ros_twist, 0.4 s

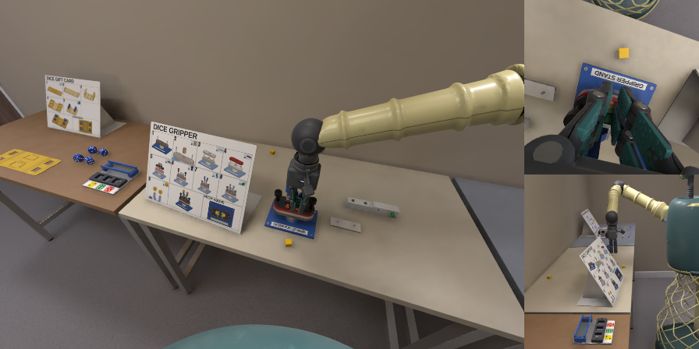R 561 -65 129, 0 1 -100, 22 98 0, 11. Base. Camera 134 7 604, 76 7 -65, 9 -100 0

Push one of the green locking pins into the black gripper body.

twist: {linear: {x: 0.000, y: 0.002, z: 0.001}, angular: {x: 0.00, y: 0.00, z: 0.00}}
gripper: {position: 0.026}
cmd_vel: {linear: {x: 0.000, y: 0.000}, angular: {z: 0.000}}
